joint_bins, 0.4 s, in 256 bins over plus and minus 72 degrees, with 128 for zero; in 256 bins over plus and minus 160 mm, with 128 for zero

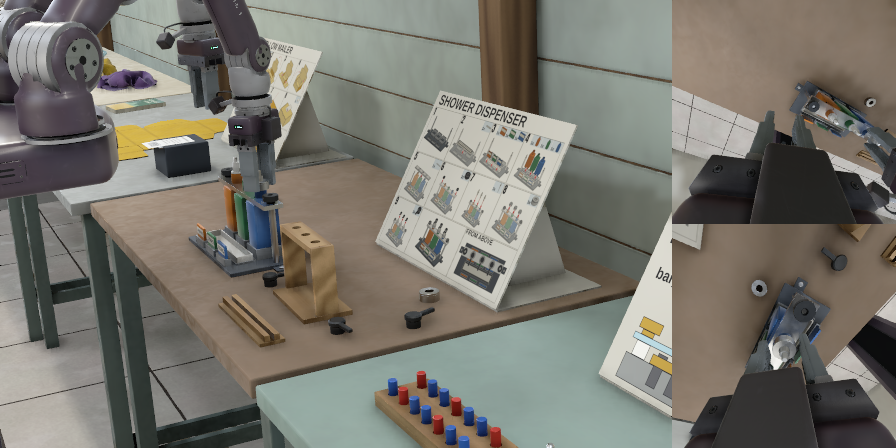R joints -32 46 9 99 0 26 83, 413 29 144, 0 0 -100, -78 -62 0, 42. L joints 17 32 -6 122 0 32 1, 404 293 253, 1 0 -100, 31 -95 0, 28. Torso joints 802. Base. Camera -170 -1814 615, 35 89 -28, 92 -38 -7

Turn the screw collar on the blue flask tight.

128 127 130 127 129 128 41 115 128 128 128 128 128 128 128 75 128 128 128 128
